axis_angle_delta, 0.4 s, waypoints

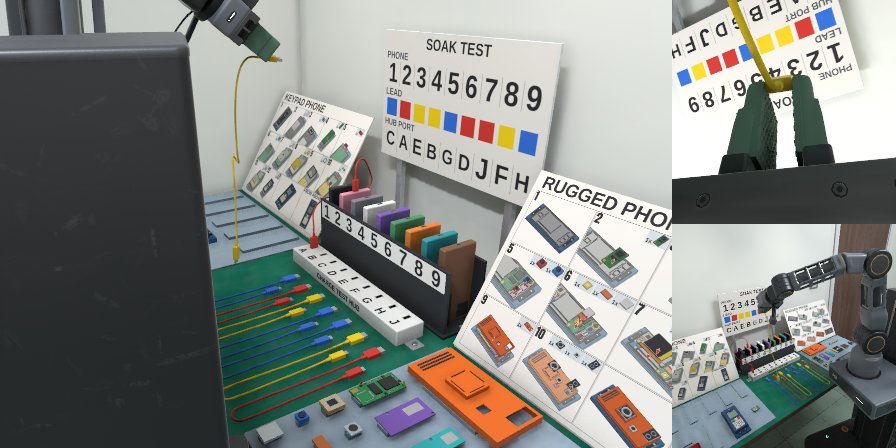R 464 -247 1232, 22 -74 -64, 98 14 17, 15. Base. Camera -443 -107 1307, 88 -25 -39, -28 -96 0

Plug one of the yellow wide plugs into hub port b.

position: 0.6 -1.0 -7.8; rotation: 0.78 -0.43 -0.45 26.6; gripper: 0.0
base: 0.0 0.0 0.0
